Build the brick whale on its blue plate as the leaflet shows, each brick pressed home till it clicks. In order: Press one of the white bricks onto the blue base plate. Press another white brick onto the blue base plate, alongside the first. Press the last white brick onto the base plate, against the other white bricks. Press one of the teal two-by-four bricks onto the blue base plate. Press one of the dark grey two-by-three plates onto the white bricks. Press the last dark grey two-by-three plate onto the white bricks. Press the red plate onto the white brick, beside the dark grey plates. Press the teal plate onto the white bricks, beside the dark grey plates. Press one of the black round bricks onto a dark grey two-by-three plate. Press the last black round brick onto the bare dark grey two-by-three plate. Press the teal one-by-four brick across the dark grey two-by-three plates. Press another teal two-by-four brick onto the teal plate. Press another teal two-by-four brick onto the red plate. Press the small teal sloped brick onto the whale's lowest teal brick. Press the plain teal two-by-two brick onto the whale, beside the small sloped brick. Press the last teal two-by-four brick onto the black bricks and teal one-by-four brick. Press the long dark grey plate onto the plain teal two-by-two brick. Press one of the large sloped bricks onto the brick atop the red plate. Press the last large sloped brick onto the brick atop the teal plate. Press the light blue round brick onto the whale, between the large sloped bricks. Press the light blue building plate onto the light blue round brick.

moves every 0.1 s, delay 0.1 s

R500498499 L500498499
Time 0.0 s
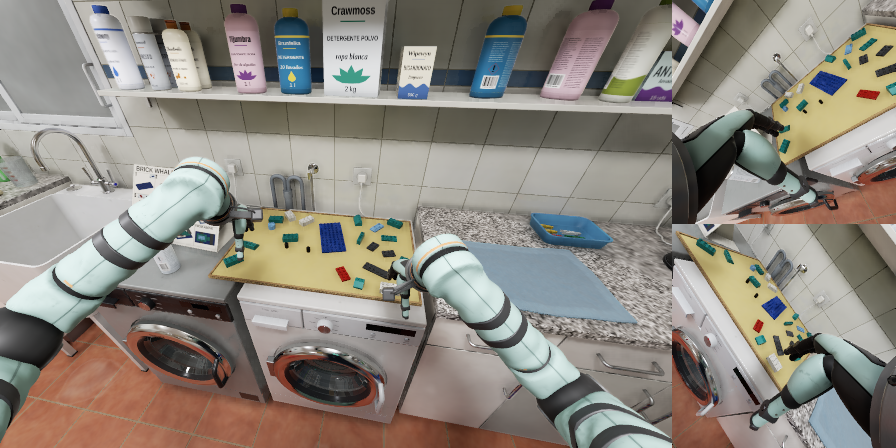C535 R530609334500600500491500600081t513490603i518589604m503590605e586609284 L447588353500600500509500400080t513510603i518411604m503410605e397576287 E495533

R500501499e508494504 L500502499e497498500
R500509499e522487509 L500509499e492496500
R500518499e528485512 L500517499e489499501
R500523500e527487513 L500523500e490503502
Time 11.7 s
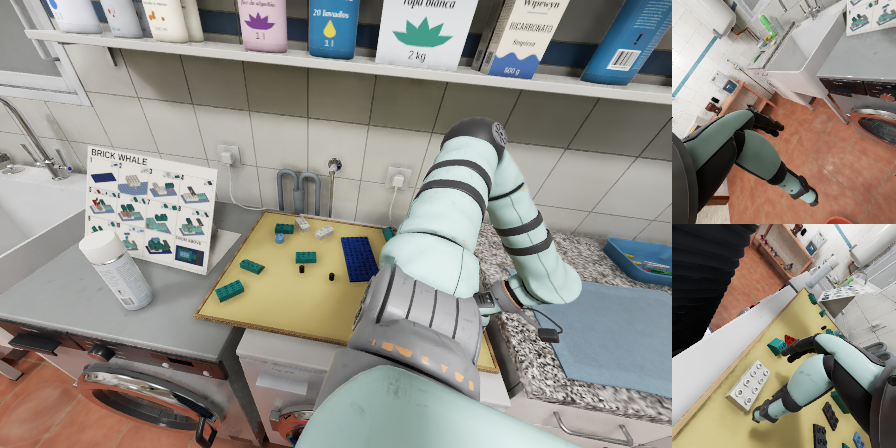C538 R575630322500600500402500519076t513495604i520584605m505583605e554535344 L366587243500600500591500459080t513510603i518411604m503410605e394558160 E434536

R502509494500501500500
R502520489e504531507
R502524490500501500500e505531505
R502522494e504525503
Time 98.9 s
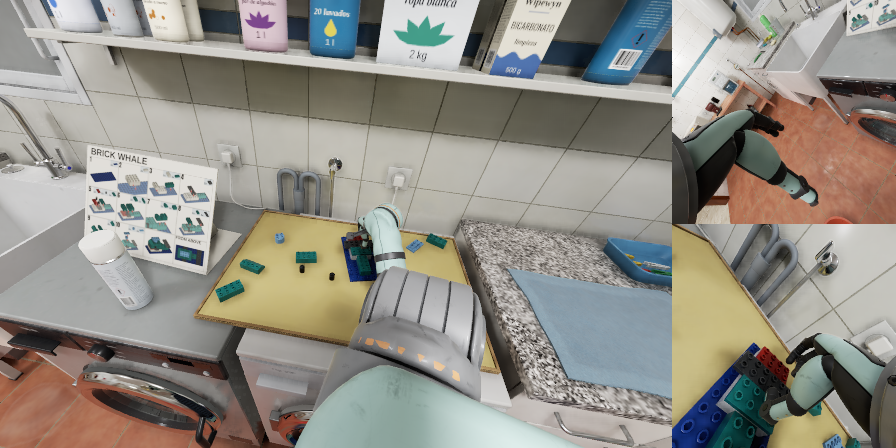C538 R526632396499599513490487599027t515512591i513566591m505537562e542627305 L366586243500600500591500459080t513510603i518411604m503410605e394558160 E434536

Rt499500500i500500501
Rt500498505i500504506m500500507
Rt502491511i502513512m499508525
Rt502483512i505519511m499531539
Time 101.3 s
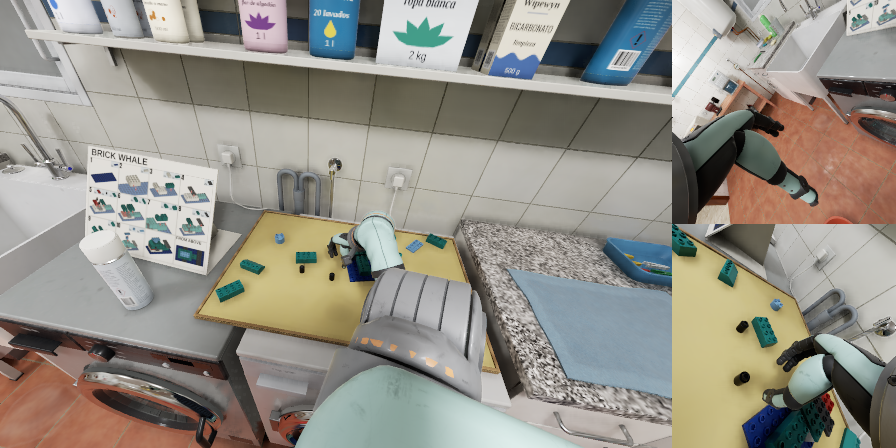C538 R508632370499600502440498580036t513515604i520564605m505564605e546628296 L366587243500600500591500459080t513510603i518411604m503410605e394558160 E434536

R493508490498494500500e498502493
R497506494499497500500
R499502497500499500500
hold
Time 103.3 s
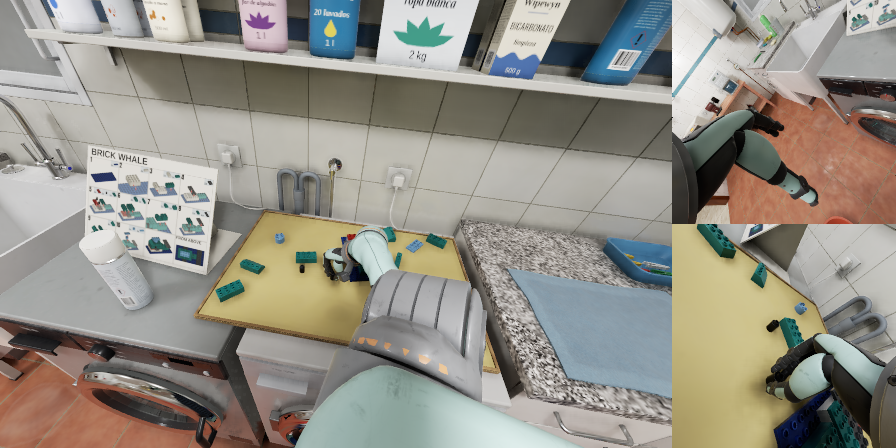C538 R505639366500600500432500574010t513524605i520547606m505547606e553627292 L366587243500600500591500459080t513510603i518411604m503410605e394558160 E434536

R516472530500510500500t501515496i499494498m500494497
R520482541500513500500i499492497m499493497e499490531
R523493546500515500500t501514496i498492497e492494527
R523498545501515500500e490494523
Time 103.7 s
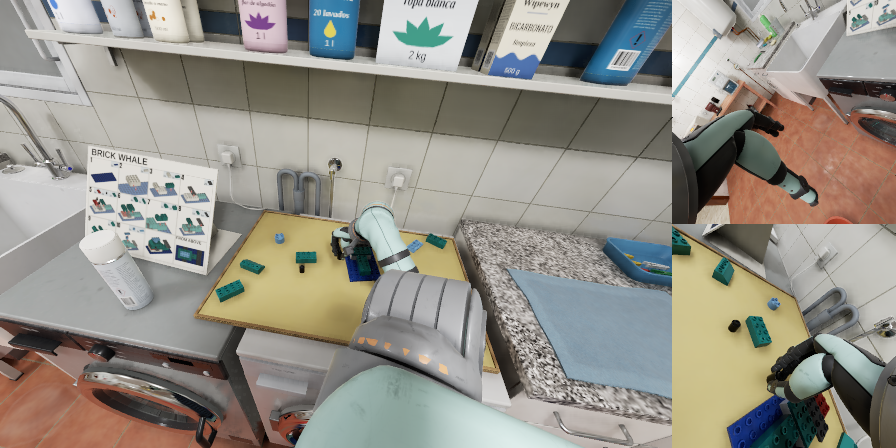C538 R510629378500600500442500582008t513527604i521548606m506547606e555621305 L366587243500600500591500459080t513510603i518411604m503410605e394558160 E434536

R521500540501514500500e491494520
R516502529501510500500e492496515
R510503518501507499500
R505502508
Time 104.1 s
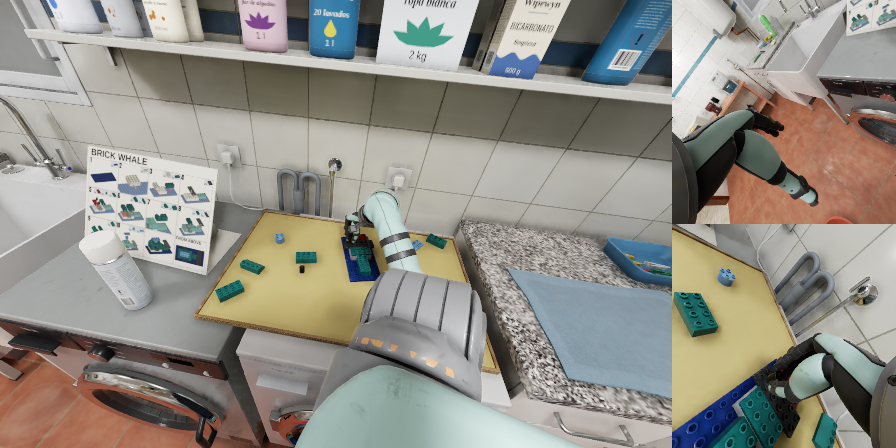C538 R519630395499600499459501591008t513527604i520548606m505547605e552619314 L366587243500600500591500459080t513510603i518411604m503410605e394558160 E434536

hold
hold
hold
R499501499
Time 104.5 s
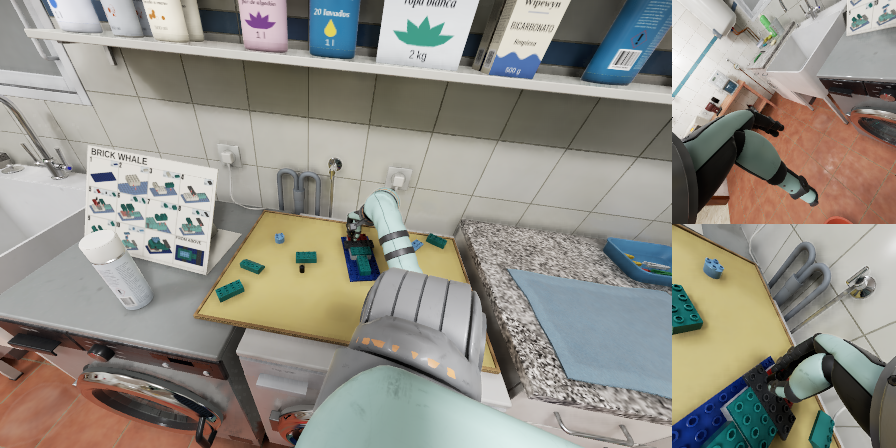C538 R520630398500600500462500593008t513527604i520548606m505547605e551618315 L366587243500600500591500459080t513510603i518411604m503410605e394558160 E434536

R497504499
R498504499
R500503499
R501501500
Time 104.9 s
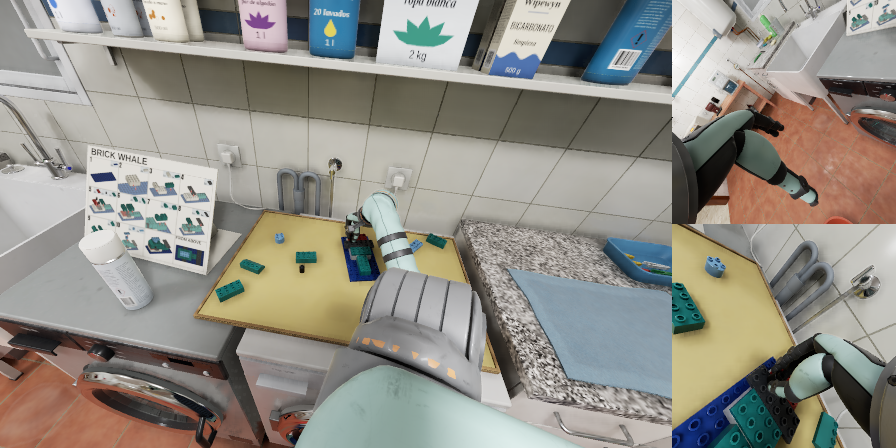C538 R519632398500600500462500593008t513527604i520548606m505547605e551619314 L366587243500600500591500459080t513510603i518411604m503410605e394558160 E434536

R501500501
hold
hold
hold
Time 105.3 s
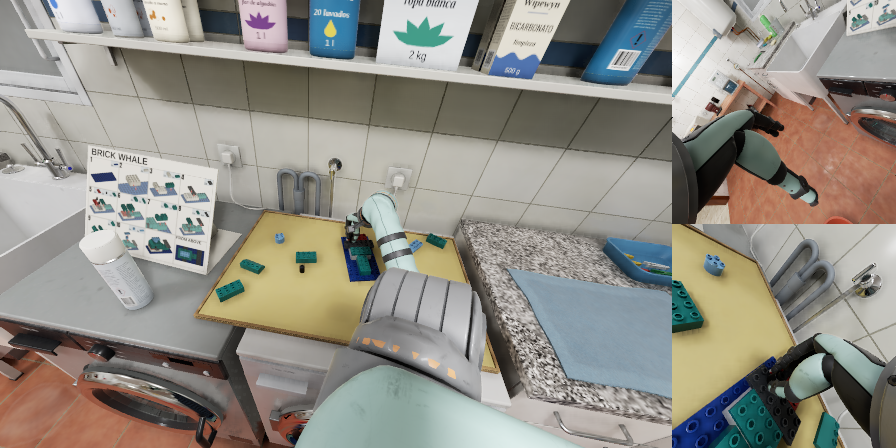C538 R519633398500600500462500593008t513527604i520548606m505547605e550619315 L366587243500600500591500459080t513510603i518411604m503410605e394558160 E434536

hold
R501499498
R500500497
R500502498
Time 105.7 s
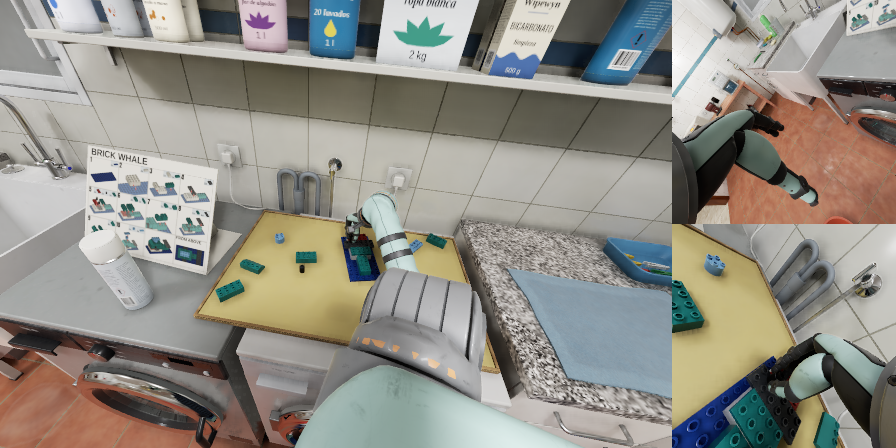C538 R519633398500600500462500593008t513527604i520548606m505547605e551619315 L366587243500600500591500459080t513510603i518411604m503410605e394558160 E434536

R501502498
R501501498
hold
hold
R501499499t501510497i499494498m500495498
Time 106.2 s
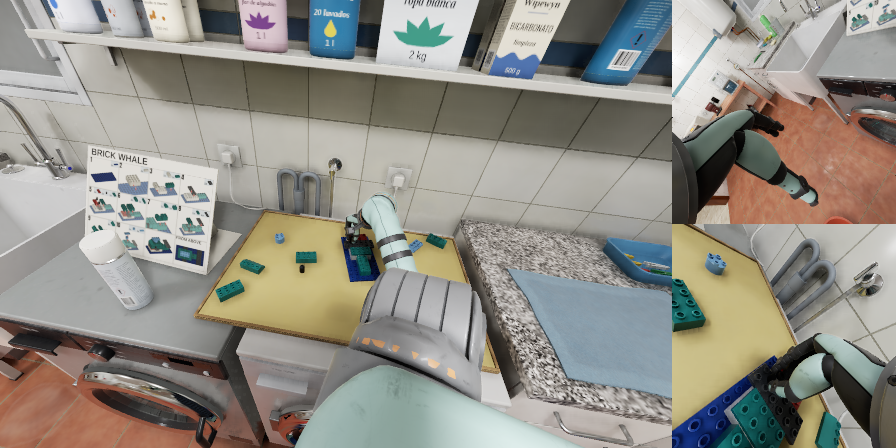C538 R519634398500600500462500593008t513527604i520548606m505547606e551619314 L366587243500600500591500459080t513510603i518411604m503410605e394558160 E434536

Rt500503499i500498499m500498499
R500498499t500499500i500501500m500501500
Rt500499500i500501500
Rt500498500i499502500m500502500
R501496498t500498500i500503500m500503500
R501485498t500495500i500507500m500508500
R502476497t500495500i500508500m500509500
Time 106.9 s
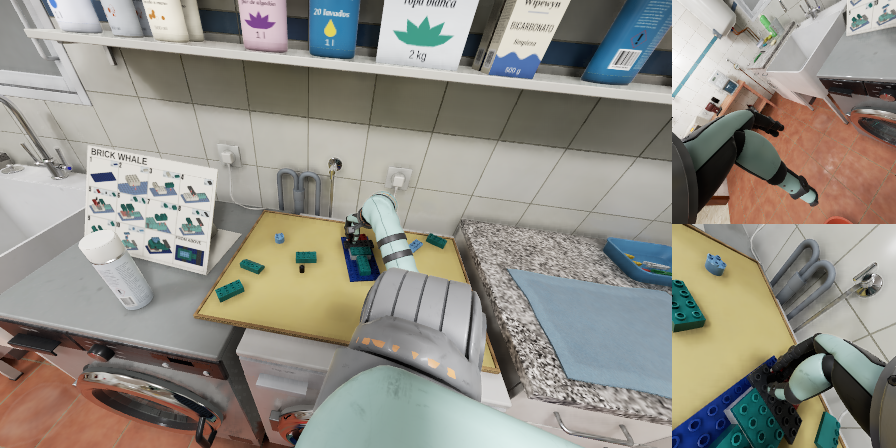C538 R519632398500600500462500593014t512524605i520551606m505550606e551619314 L366587243500600500591500459080t513510603i518411604m503410605e394558160 E434536

R507481492497500499500t500498500i500506500
R511492488494500498500m501503500
R508499491496500498500
R504504496
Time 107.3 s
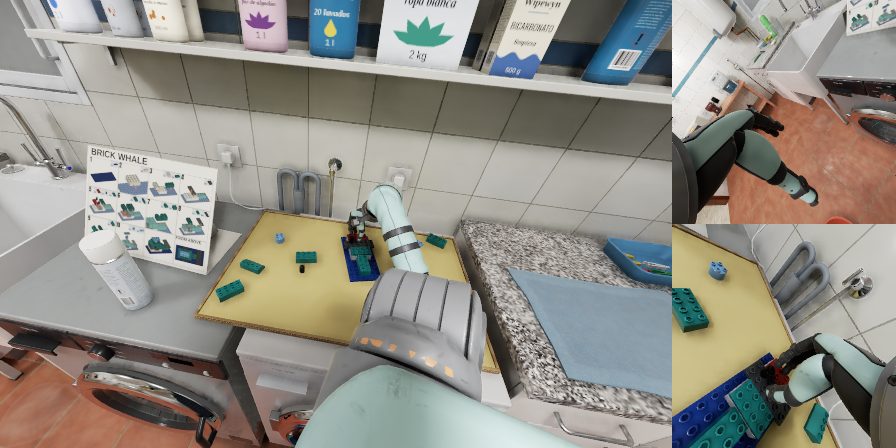C538 R522627394502600495462506592025t512521605i520558606m505558606e554616316 L366587243500600500591500459080t513510603i518411604m503410605e394558160 E434536

R501506498
R500506498e495504497
R500506498
R500507498499500500500
